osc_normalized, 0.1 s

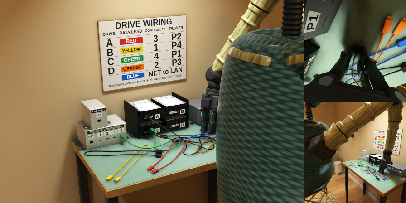R 651 -271 23, -6 20 -98, -96 -28 0, 23. Base. Camera -493 692 619, 82 -49 -30, -52 -85 -3

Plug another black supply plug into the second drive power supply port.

[0.001, -0.019, 0.075, -0.014, -0.001, 0.083, 0.74, 0.000, 0.000, 0.000]
